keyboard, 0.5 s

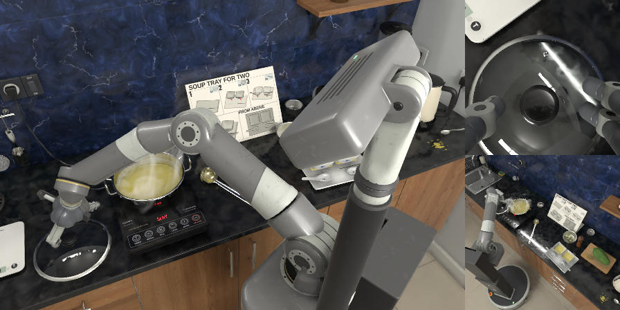R -549 980 758, -39 91 12, 31 0 95, 84, tips 0 -55 176, 30 53 178, 0 53 178, -30 125 157. Base. Camera 1086, -1 66 75, 100 1 0

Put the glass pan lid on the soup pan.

> a2 f15 s3 q1
